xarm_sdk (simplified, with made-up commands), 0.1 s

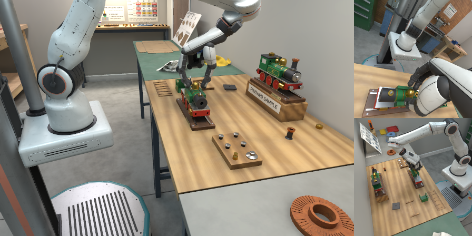R 489 -168 982, 0 0 -100, -75 66 0, 33, tips 21 39 177, 34 94 178, 9 94 178, -13 56 90, -31 57 81. Base. Camera 89 -829 1260, 39 79 -48, 90 -44 1
arm.set_servo_cartesian([488.8, -168.1, 981.8, 179.9, 0.0, -131.2])
arm.set_gripper_position(208)
arm.move_thumb(21.4, 39.3, 176.7)
arm.move_index(34.1, 94.3, 177.9)
arm.move_middle(9.1, 93.7, 177.8)
arm.move_ring(-13.5, 55.7, 90.1)
arm.move_little(-31.0, 56.7, 81.1)
base.move(0.0, 0.0, 0.0)

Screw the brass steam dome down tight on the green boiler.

arm.set_servo_cartesian([489.3, -167.8, 981.1, 179.8, 0.0, -113.1])
arm.set_gripper_position(206)
arm.move_thumb(21.4, 38.7, 176.7)
arm.move_index(34.1, 93.2, 177.9)
arm.move_middle(9.1, 93.6, 177.8)
arm.move_ring(-14.0, 56.2, 92.5)
arm.move_little(-30.2, 56.5, 82.8)
base.move(0.2, 0.1, 0.0)
